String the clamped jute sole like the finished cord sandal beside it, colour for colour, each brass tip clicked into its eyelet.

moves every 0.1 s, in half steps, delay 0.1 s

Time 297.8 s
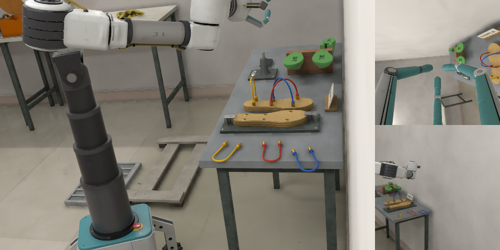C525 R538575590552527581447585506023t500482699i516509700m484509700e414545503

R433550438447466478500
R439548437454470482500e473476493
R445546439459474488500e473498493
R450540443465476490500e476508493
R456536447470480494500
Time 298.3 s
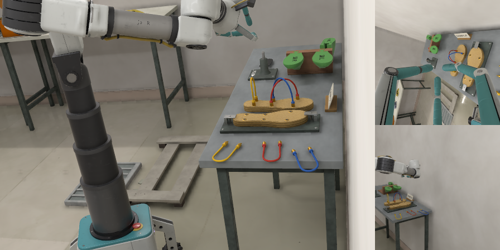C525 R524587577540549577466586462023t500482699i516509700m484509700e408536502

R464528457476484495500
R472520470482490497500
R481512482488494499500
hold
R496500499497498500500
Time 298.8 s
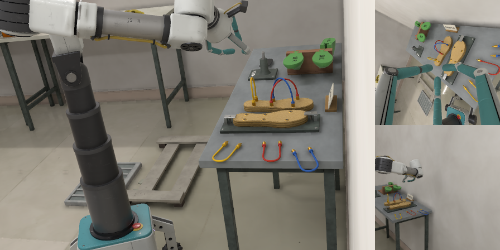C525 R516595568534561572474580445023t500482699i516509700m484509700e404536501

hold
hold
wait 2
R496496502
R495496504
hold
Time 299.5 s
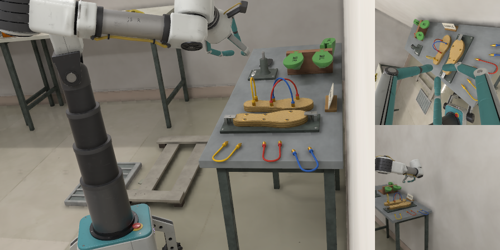C525 R516595567533562572474579444023t500482699i516509700m484509700e404536501

hold
hold
hold
R499502502e500508500
R498514503e502516501
R498530503e500528500
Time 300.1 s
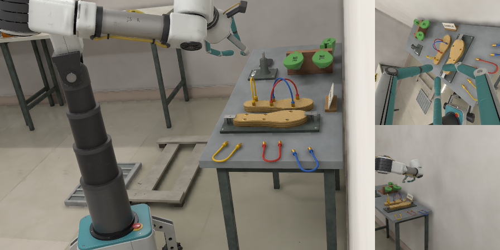C525 R516595568533562572474579444023t500482699i516509700m484509700e404536501

R496544502e502540501
R497558500e502548501
R499566502e504554501
R499564502e504552501
R499554502e506546502
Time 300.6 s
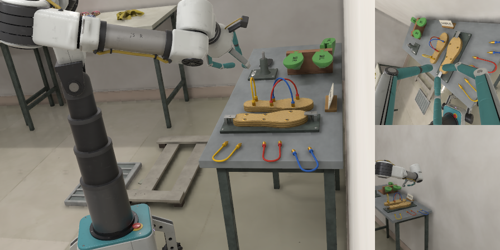C525 R515606568533562572474579444023t500482699i516509700m484509700e404543501

R498548503e503544502
R498552503e503546502
R498554503e502548501
R498556503e506552502
R498550503e503546502
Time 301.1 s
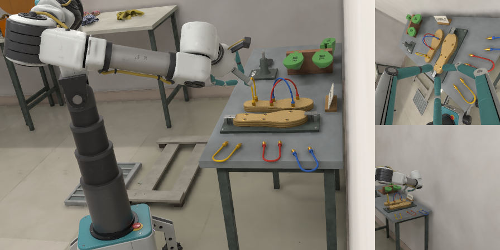C525 R516618568533562572474579444023t500482699i516509700m484509700e405553501

R498552503e503544502
R497552500e503544502
R497550500e503544502
R497540500e503540502
R496526502e500530503
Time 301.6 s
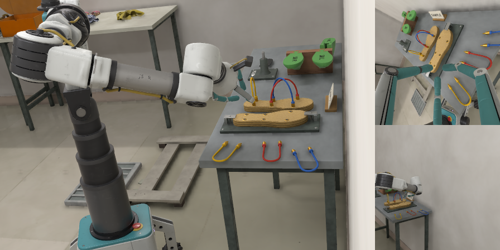C525 R516630568533562572474579444023t500482699i516509700m484509700e405562502

hold
R498500503
hold
hold
hold
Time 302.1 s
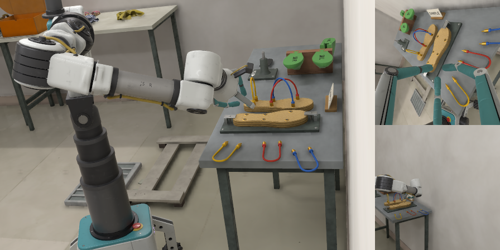C525 R515633568533562572474579444023t500482699i516509700m484509700e405565502

R503508502500498500500
R508522503500496500500
R523546509500490500500
R538570512500484500500
R551594514500480500500
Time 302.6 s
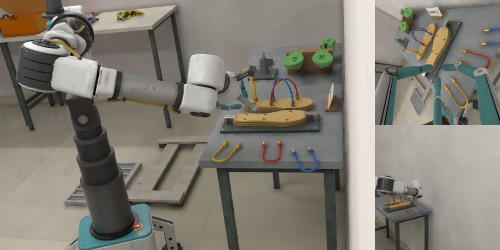C525 R517636568531561572475579444023t500482699i516509700m484509700e408569502

R557610516500480500500
R550616516500480500500
R540614513500480500500
R526600508501482498500
R515580506501484498500
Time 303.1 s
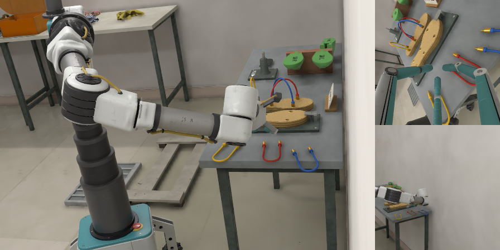C525 R527659571520561577484579441023t500482699i516509700m484509700e425593506

R507554505501488498500
R502532504498490499500
R499516502
hold
R497498500500500500500
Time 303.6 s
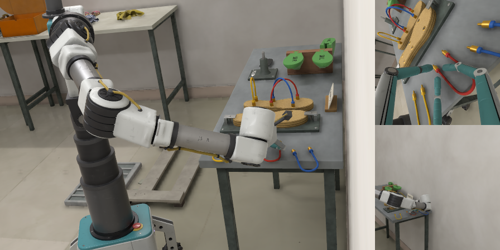C525 R529671572513560579490580441023t500482699i516509700m484509700e432603511

R499496502
hold
hold
R496502517t500502500i497498499m503498499
R493506531t500509498i488493496m512493496
R490512539t500502499i496498499m504498499
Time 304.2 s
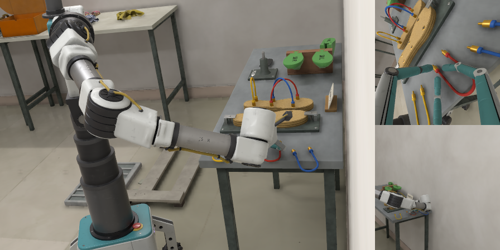C525 R529671573513560579490580441020t500483699i514508699m486508699e432603511

R491514537t500498501i503502501m497502501
R493514527
R495512518
R496508509
R497504505
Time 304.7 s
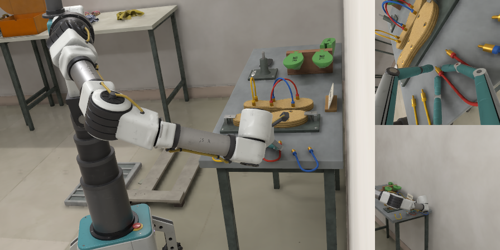C525 R528675578513560579490580441020t500483700i514508699m486508699e432605511

R498502503
hold
Rm499501501
Ri501502501
Rm499502501
hold
Ri486493495m514493495
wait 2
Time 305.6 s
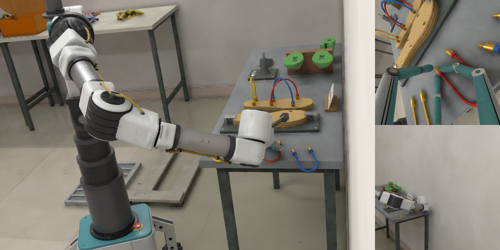C525 R528675579513560579490580441013t500483700i510504698m490504698e433605512

Ri491499497m510500497
Ri491500497
hold
Ri490500497m509499497
Ri490499497
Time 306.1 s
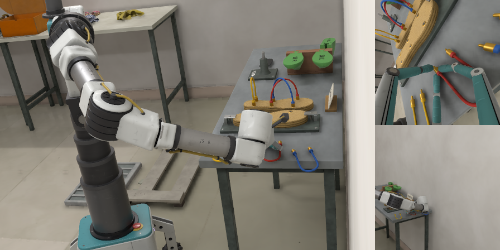C525 R528675579513560579490580441012t500483700i510503697m491503698e433605512

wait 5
R497496500
hold
hold
R499492502494500501500
R499484504487500505500
R500468510475500512500
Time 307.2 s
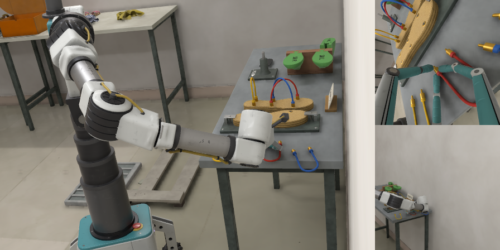C525 R528675579513560579490580440012t500483700i510503697m490503698e432605512

R502456518463500518500
R504446530453502521500
R507444539447504524500
R509446550445504522500
R510452556445506522500e591478552
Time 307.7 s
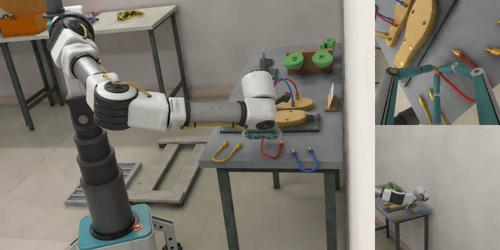C525 R528668582504580560481560422012t500483700i510503697m490503698e439599513

R512458560443506521500
R512462562445506520500
R512468567443506518500
R512472570444508517500
R511476571442508516500
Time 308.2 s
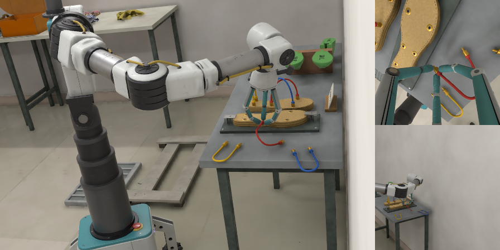C525 R530662591492597525471522407012t500483700i510503697m490503698e460595527

R510480573444506514500
R510484573442506513500e594466635
R510490573442506513500e586456646
R509496570441506510500e575450653
R508504565443506508500e564452663
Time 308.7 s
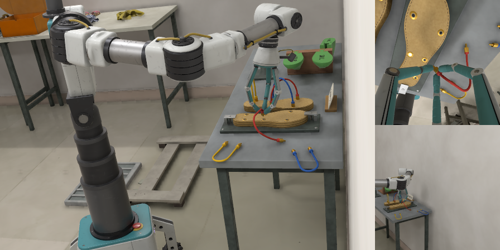C525 R532659604481597485466479408012t500483700i510503697m490503698e482589553

R505514552445504508500e547460655
R503520537449504506500e532472645
R501518520460502504500e519484611
R500510510474502502500e510492576
R499504502
